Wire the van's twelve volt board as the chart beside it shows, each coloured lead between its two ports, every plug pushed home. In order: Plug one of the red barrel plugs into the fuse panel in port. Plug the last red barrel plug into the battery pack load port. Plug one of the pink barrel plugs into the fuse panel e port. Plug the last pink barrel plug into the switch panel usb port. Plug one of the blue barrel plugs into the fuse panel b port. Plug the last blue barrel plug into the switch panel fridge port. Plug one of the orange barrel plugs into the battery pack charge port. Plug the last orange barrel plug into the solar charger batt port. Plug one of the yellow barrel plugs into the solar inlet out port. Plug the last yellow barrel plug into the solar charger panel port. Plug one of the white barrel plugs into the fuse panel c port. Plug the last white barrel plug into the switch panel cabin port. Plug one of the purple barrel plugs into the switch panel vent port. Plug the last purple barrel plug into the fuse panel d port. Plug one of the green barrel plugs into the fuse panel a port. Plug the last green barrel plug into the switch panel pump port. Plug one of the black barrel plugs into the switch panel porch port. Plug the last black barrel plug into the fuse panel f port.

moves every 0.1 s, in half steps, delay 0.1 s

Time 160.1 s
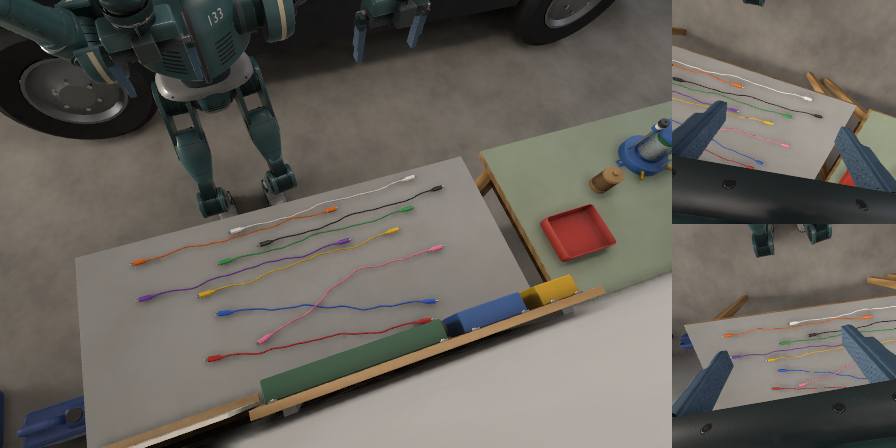C567 R429634377499600500592501539110e357596388 L532635403500600499592500540110e525605475

hold
R500496500 L500496500
R500486500e500484500 L500484500e500484500
R500470500e500468500 L500470500e500468500
R500456500e500458500 L500456500e500458500
R500448500e503456500 L500448500e497454497
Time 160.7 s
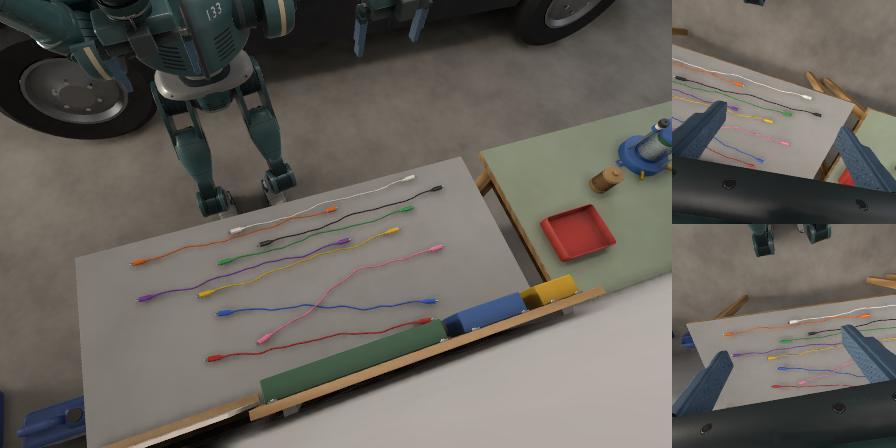C567 R429631377499600500592501539110e357592389 L532631403500600499592500540110e525602475

R500448500e503456500 L500448500e497454497
R500454500e501456502 L500454500e499456498
R500460500e500458500 L500460500e500458500
R500458500e500458500 L500458500e500458500
R500458500e500458500 L500458500e500458500
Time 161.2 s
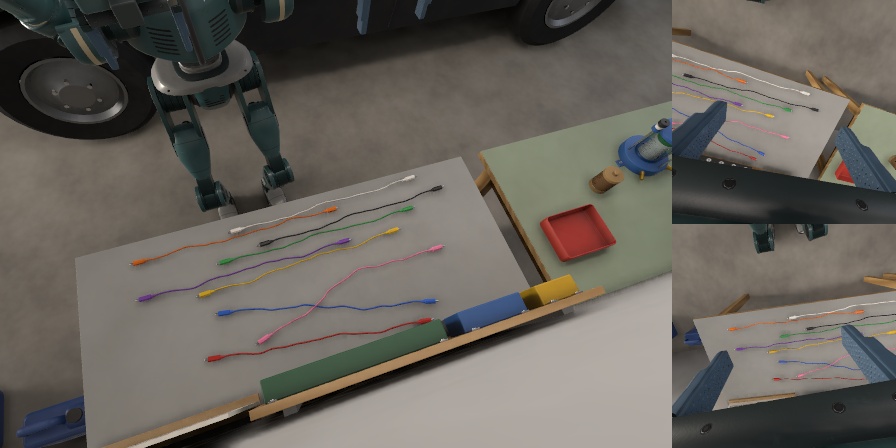C567 R429617377499600500592501539110e357581389 L532617404500600499592500540110e524590474

R500458500e500458500 L500458500e500458500
R500460500e500458500 L500460500e500458500
R500460500e500458500 L500460500e500458500
R500466500e499460498 L500466500e503460503
R500476500e496466498 L500476500e505468503
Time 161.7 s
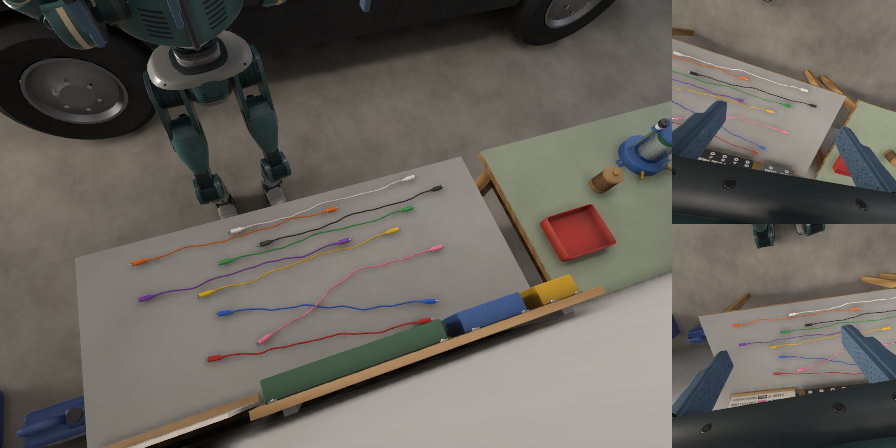C567 R429606377499600500592501539110e357570389 L532607403500600499592500540110e524579474

hold
hold
hold
hold
hold
B501501500
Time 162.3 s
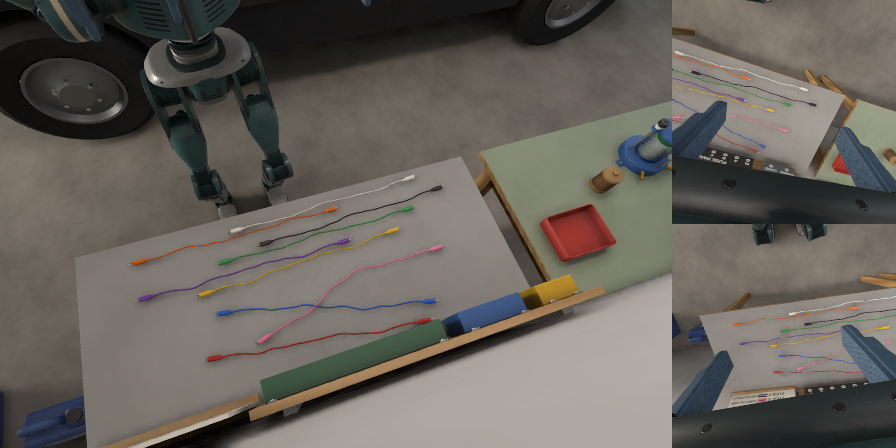C567 R429605376499600500592501539110e357566388 L532605403500600499592500540110e525575475

B505504499
B512509498
B519514496
B526520495
B532524494
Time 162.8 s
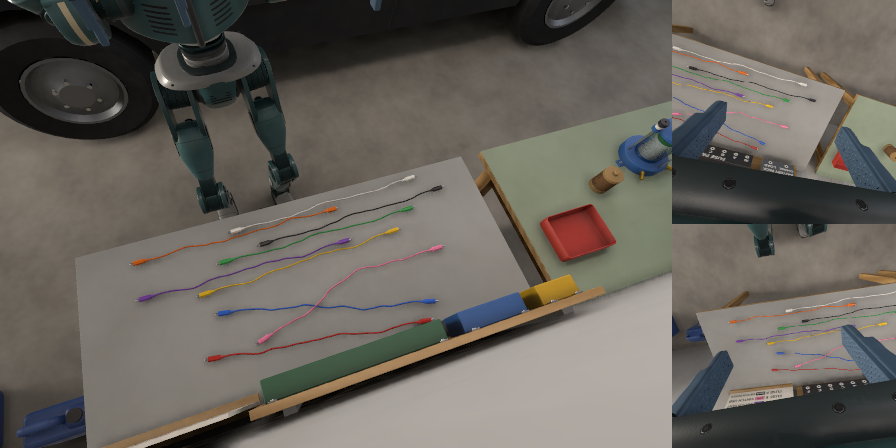C567 R433604374500600500592500538110e361566386 L536604400500600499592500539110e530575472

B538528494
B543532493
B546535492
B548536491
B549536491
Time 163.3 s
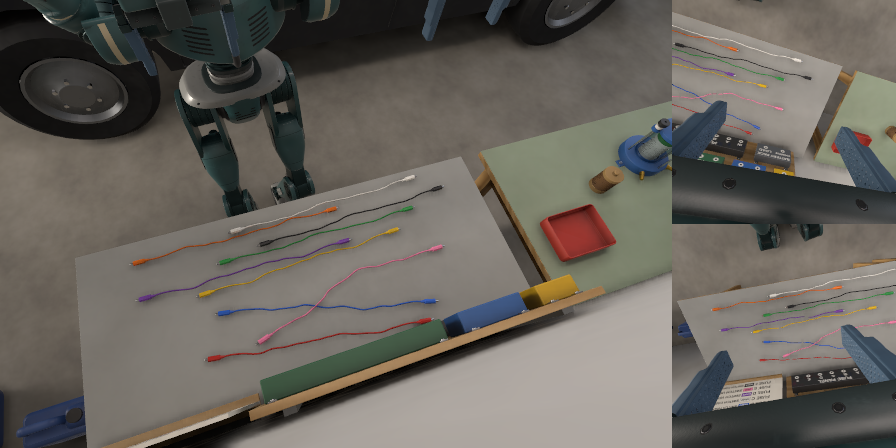C567 R456604359500600500593500536110e381566375 L560605382500600499593500537110e552575456

B549537491
B549537491
B547535491
B545533492
B541531493
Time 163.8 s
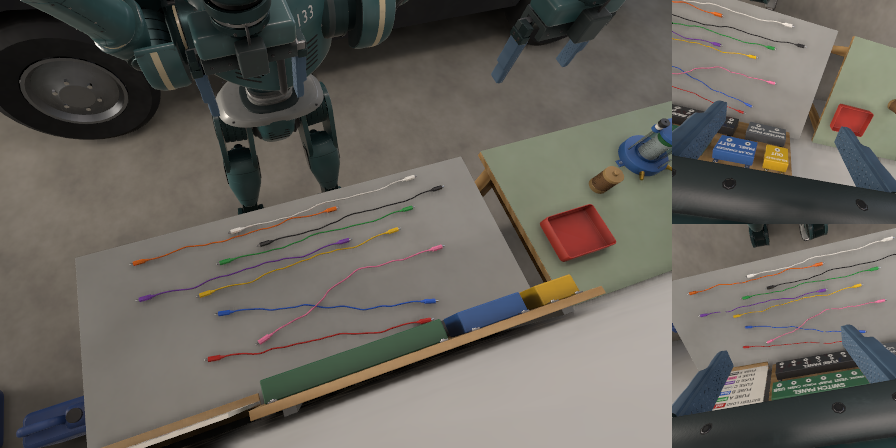C567 R480604341499600500595501533110e406566359 L584605361500600499594500534110e579575435

B536527494
B530522494
B524518495
B517513497
B510508499
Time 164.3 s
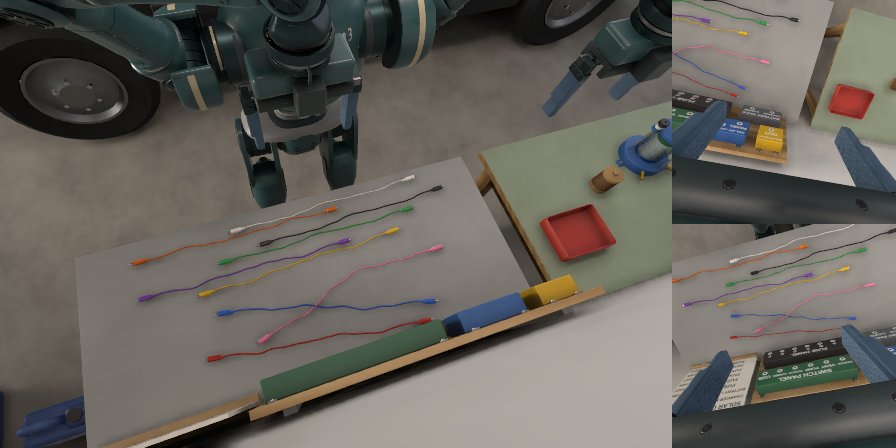C567 R495605329499600500595501531110e423566348 L600605347500600499595500532110e598575420

hold
hold
hold
hold
hold
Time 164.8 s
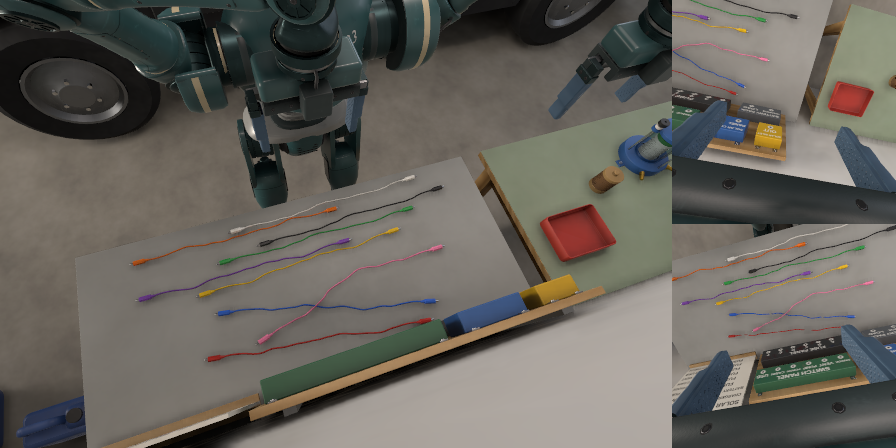C567 R496604328500600500595500531110e425566347 L601604346500600499595500532110e600575418

hold
hold
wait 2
L500500497497502500500
L501500494
L499498493494504499500
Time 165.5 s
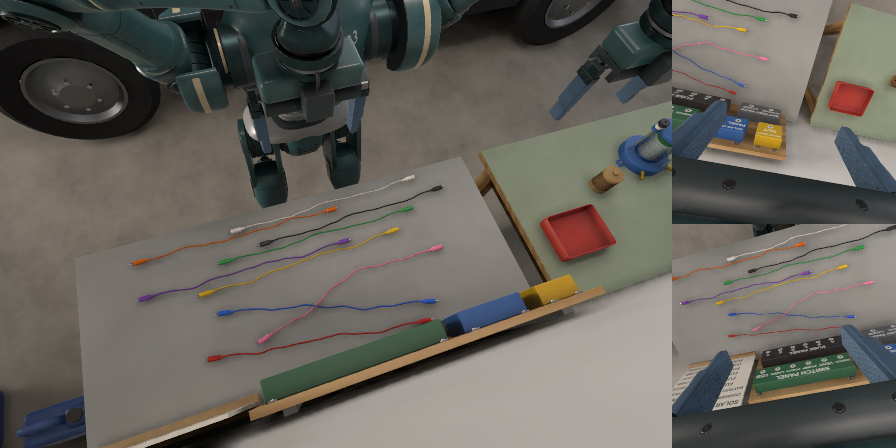C567 R496604328499600500595501531110e425566347 L601605346500600498595500531110e601575418

L498498488490506500500
L499498486486508499500e500498513
L500498484486508499500e497496513
L499496480483510498500e499498514
L498494476480512498500e501502514
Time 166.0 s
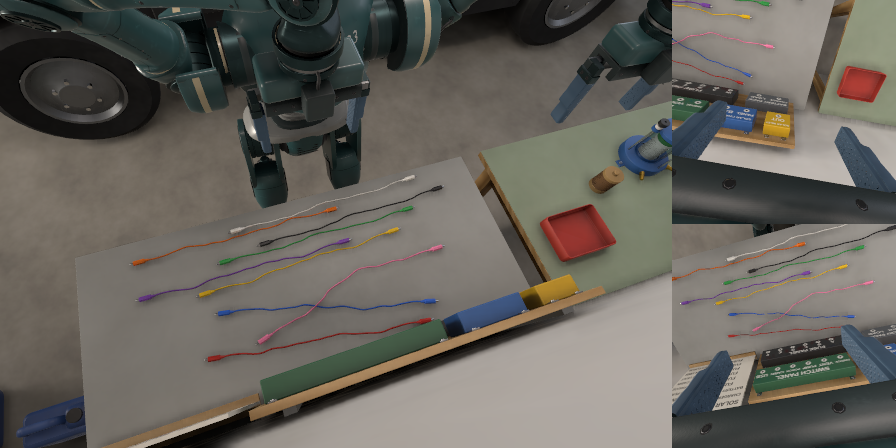C567 R497604328499600500595501531110e425566347 L601604343501599489597502526110e601575420

L498492473477514498500e501502517
L498490473473516496500e502502519
L496486470472518494500e502502522
L495482468469518494500e501502520
L495478465468520493500e502504522
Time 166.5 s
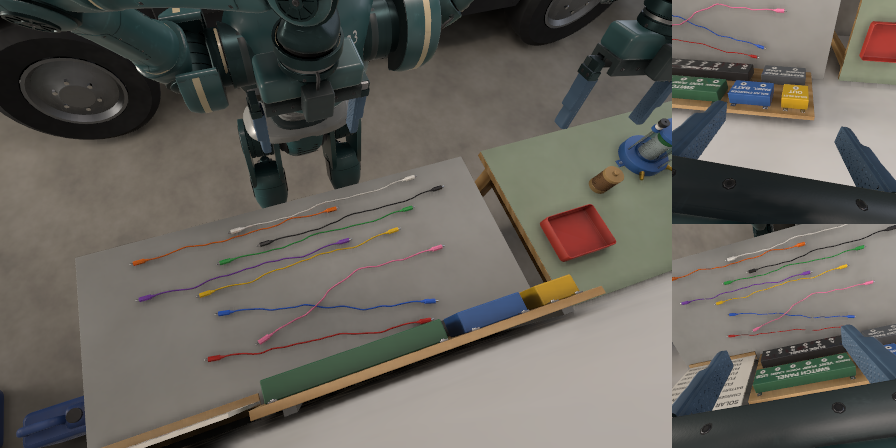C567 R496604328499600500595501531110e425566347 L601602337501596471599503514110e601576424

L495474465465520492500e503506523
L494468464463520489500e503506526
L492464465461522488500e503506526
L491458464457522486500e504508527
L492452465456520484500e506512526
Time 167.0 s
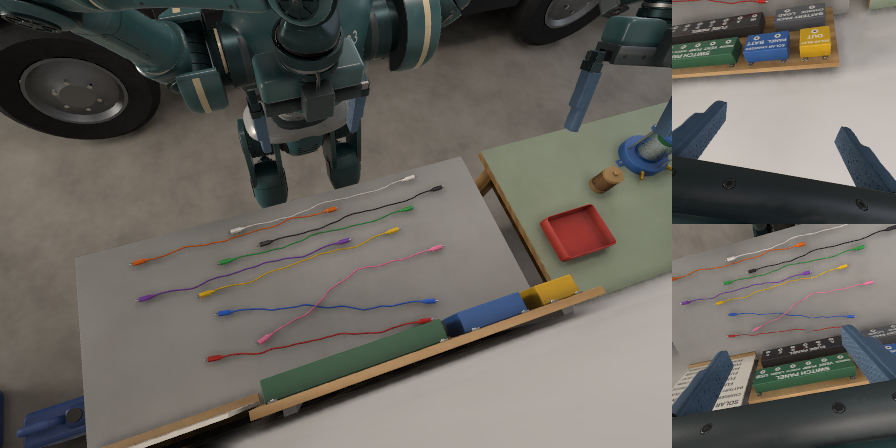C567 R496604328499600500595501531110e425566347 L599594326500580440600495493110e602577430

L493446467453516484500e506514526
L493440469452514482500e509516526
L493434472449512482500e513520523
L497430474446508485500e516524520
L501428479442502493500e522532518
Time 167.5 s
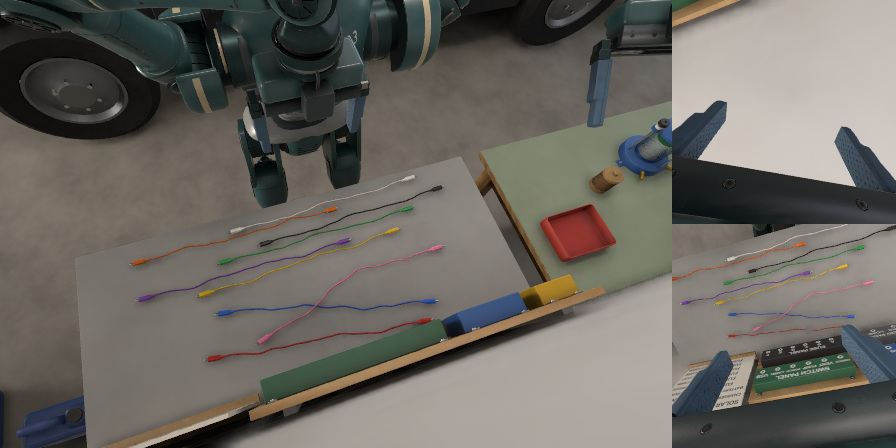C567 R496604328499600500595501531110e425566347 L597581319499552415596476485110e604580436

L504430483441500507500e529538513
L505438491442502524500e530544509
L509454498452506539500e528546508
L509470505458512550500e528548508
L509482511463518559500
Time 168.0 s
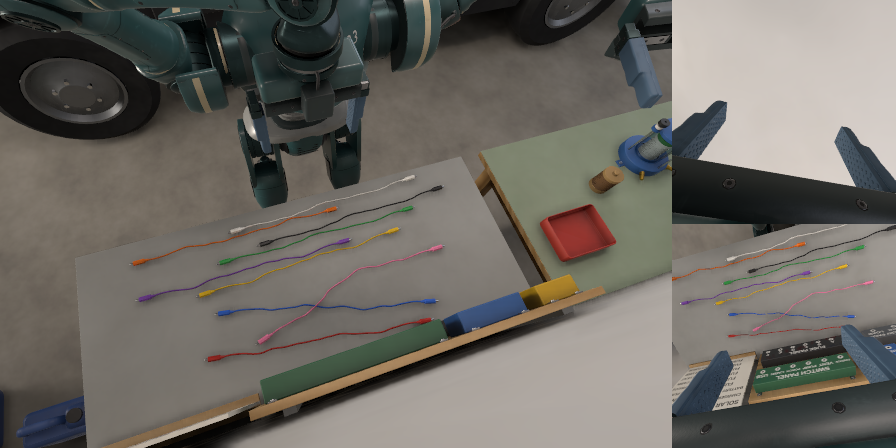C567 R496605328499600500595501531110e425566347 L598562315496500400598481496110e610590440

L510490518466526566500
L510500525469534569500e525556511
L515510531470540571500e523562512
L513524538469546567500e522568511
L510542544469548554500e522580508
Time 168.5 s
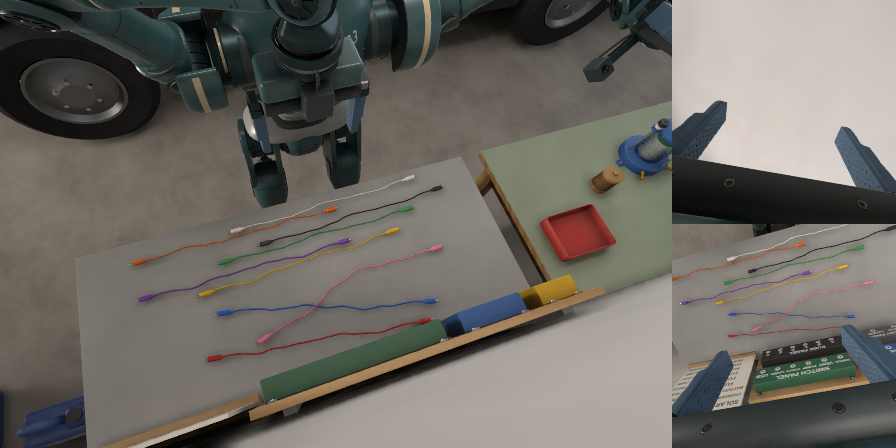C567 R496604328499600500595501531110e425566347 L601561321482464409589534469110e616604443

L500562544469542531500e521588503
L479580538470530501500e517590496
L455594527471518474500e514584489
L433602516471510459500e512580483
L420604509471504449500e508574475
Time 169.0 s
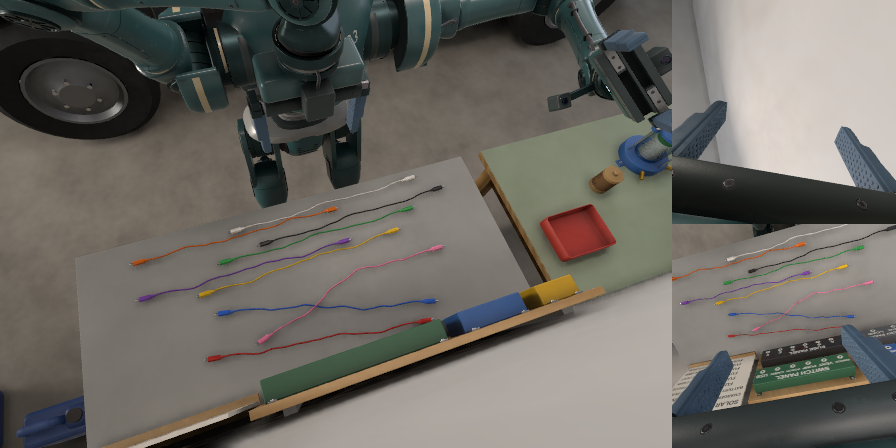C567 R497604328499600500595501531110e425566347 L600576330466439428566539435110e621626443

L408604508468502446500e504564471
L394606509466506443500e502564465
L382610514463512442500e500560456
L374610520459516443500e498558453
L368612528457520445500e495550447
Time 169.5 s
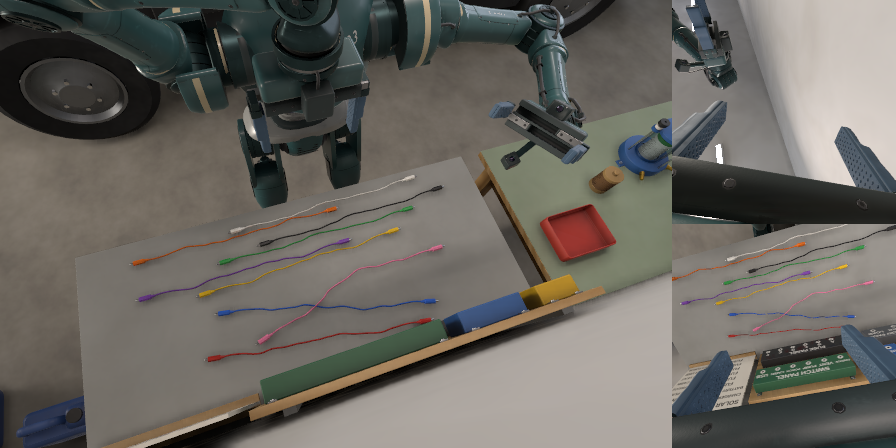C567 R496604328499600500595501531110e425566347 L573607333431447451566481428110e622644434

L366614538453524446500e493546444
L366616548450530445500e490540438
L372618556447534448500e488534435
L381620564445538452500e487528433
L394624569443542453500e484522430
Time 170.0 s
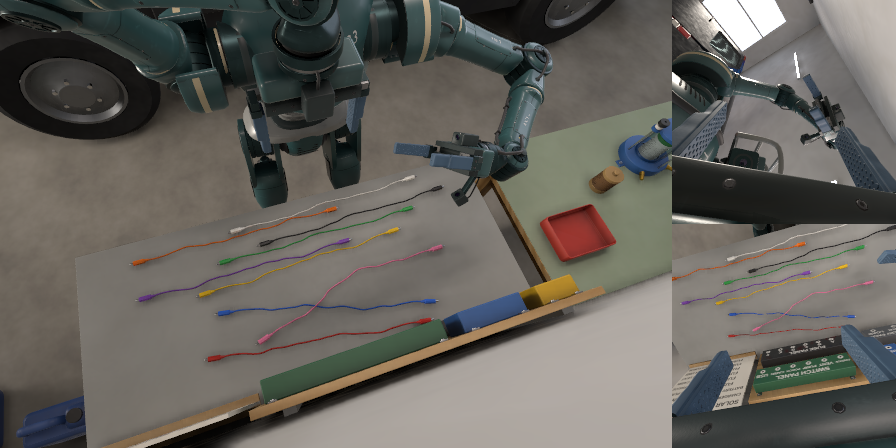C567 R496604328499600500595501531110e425566347 L538637344404474489527427438110e620656419

L411622571442546455500e483516429
L426624574442550457500e480510428
L445624571441552460500e478504430
L462626567441556460500e476500429
L481622559443558462500e474494431
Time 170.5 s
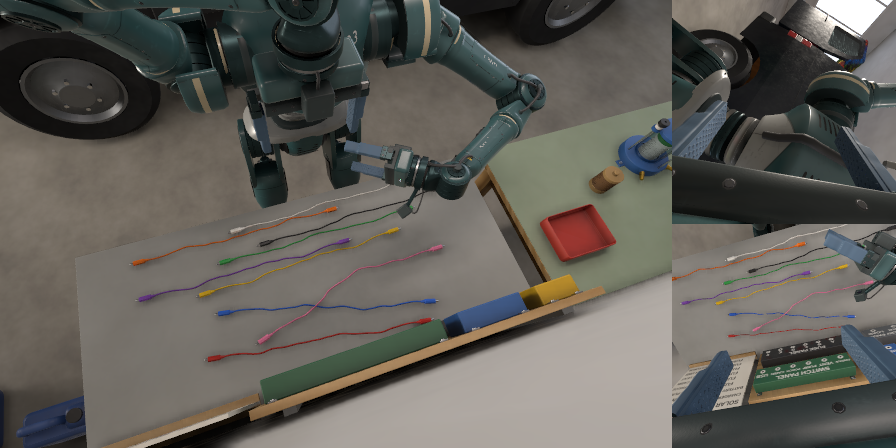C567 R496604328499600500595501531110e425566347 L516666361406513530479405478110e615661400

L497616549445560465500e474490433
L512610540446562466500e472488435
L526604525448562468500e472484438
L536594512451562468500e472480440
L544584500453562468500e470478444
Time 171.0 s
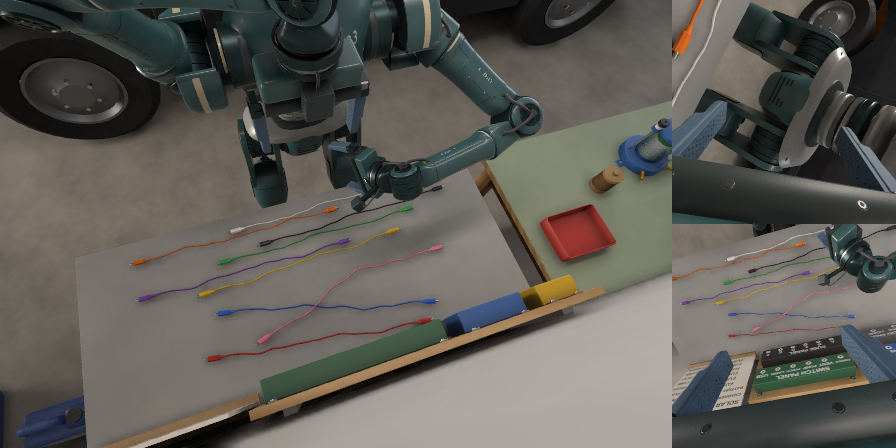C567 R496605328499600500595501531110e425566347 L514700375447566554457425550110e608658383

L551576489456562469500e470476447
L555566478457560470500e468474451
L557552469460560471500e469474456
L555540460463558471500e469472459
L551532455466554471500e468474461
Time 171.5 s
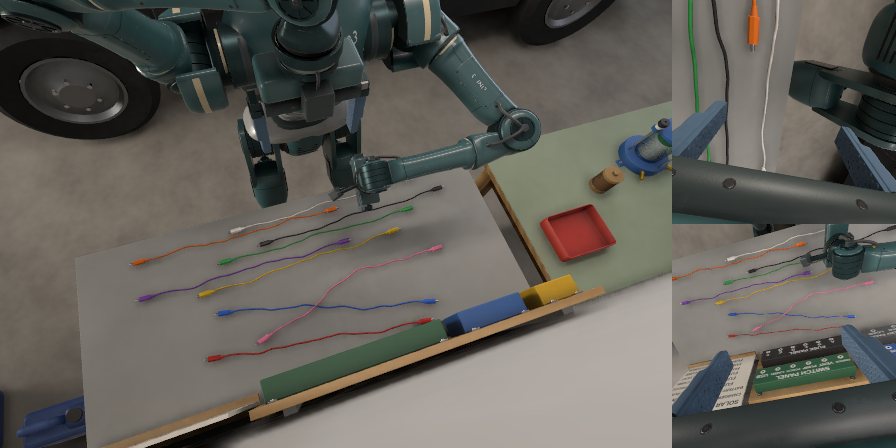C567 R496604328499600500595501531110e425566347 L527718371497593537483463591110e600652370

L550522451467552470500e470470463
L546514449470550470500
L541506446473548473500
L535500448476544473500
L532494448477540475500
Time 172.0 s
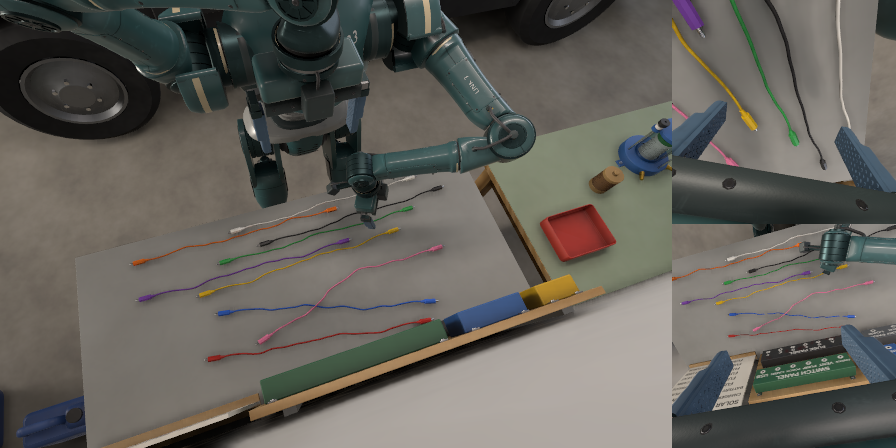C567 R496604328499600500595501531110e425566347 L539724358532595502522490597110e592645361

L526490450480536475500
L522486454481534477500
L518486459482530478500
L515484462485528481500
L512484467487524485500
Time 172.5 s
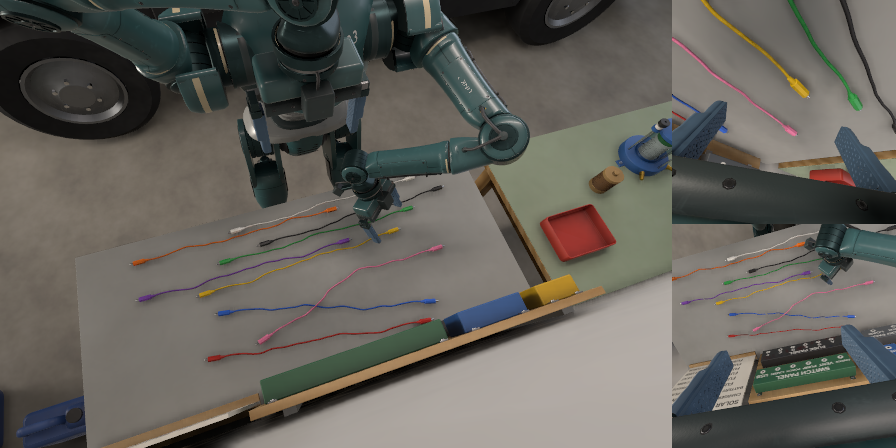C567 R496604328499600500595501531110e425566347 L546721346547583472552499586110e586640356

L510486471489520486500
L507488476490516488500
L503488479491514489500
L503490485494512492500
L502494490495508494500
